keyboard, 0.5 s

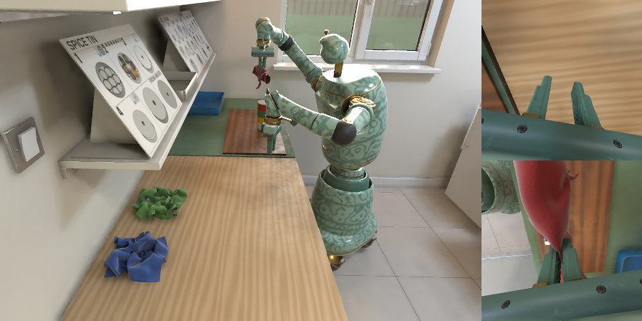R 117 337 1634, 0 100 0, -99 0 -12, 6. L 139 567 1167, 0 100 0, -39 0 -92, 29. Base. Camera 676, 1 47 88, 100 -2 0

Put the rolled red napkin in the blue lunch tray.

R> x1 B -1 -18 0.3
